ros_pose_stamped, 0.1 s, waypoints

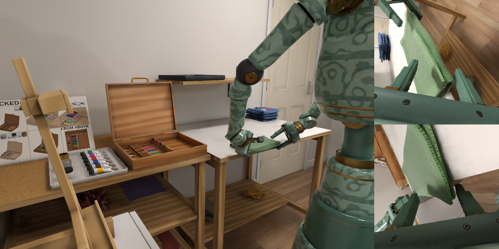R 403 -82 20, 31 79 -53, -18 -50 -85, 66. L 402 114 21, 30 -79 -53, -19 50 -85, 66. Base. Camera -347 945 397, 83 -51 -23, -53 -85 0
right_pose: {position: {x: 0.4031, y: -0.0816, z: 0.0202}, orientation: {x: -0.861, y: 0.157, z: -0.093, w: 0.474}}
right_gripper: {position: 0.0663}
left_pose: {position: {x: 0.4018, y: 0.1142, z: 0.0210}, orientation: {x: -0.156, y: 0.861, z: -0.476, w: 0.085}}
left_gripper: {position: 0.0661}
base: {forward: 0.0000, left: 0.0000, turn_left: 0.000}

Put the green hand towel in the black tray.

right_pose: {position: {x: 0.3998, y: -0.0839, z: 0.0127}, orientation: {x: -0.841, y: 0.213, z: -0.130, w: 0.479}}
left_pose: {position: {x: 0.3987, y: 0.1154, z: 0.0127}, orientation: {x: -0.213, y: 0.842, z: -0.481, w: 0.122}}
base: {forward: 0.0004, left: 0.0004, turn_left: 0.000}
